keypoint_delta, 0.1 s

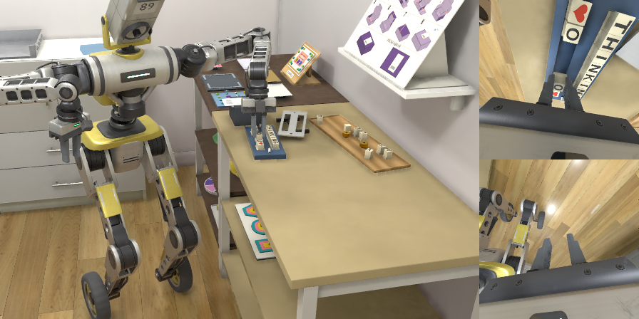R -473 689 1419, -11 99 7, -49 0 -87, 30. L 72 741 1708, 3 97 -25, 99 0 12, 19. Base. Camera 792, 0 44 90, 100 -1 0

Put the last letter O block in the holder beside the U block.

R500500500 L500510499491500499509500501 B500500500
